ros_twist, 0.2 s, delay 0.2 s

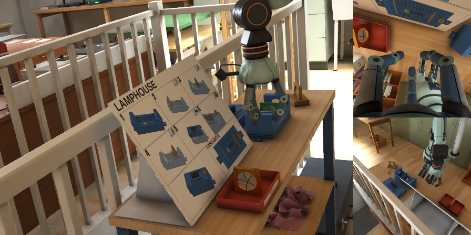R 397 333 124, -4 2 -100, -23 -97 -1, 40, tips 0 -28 147, 24 14 147, -24 14 146. Base. Camera 12 1350 521, 50 -80 -33, -87 -48 -13

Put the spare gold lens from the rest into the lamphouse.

twist: {linear: {x: 0.024, y: -0.231, z: 0.004}, angular: {x: -0.01, y: -0.01, z: -0.38}}
gripper: {position: 0.040}
thumb: {thumb_x: 0.000, thumb_y: 0.000, thumb_z: 0.000}
index: {index_x: 0.000, index_y: 0.000, index_z: 0.000}
middle: {middle_x: 0.000, middle_y: 0.000, middle_z: 0.000}
cmd_vel: {linear: {x: 0.000, y: 0.000}, angular: {z: 0.00}}
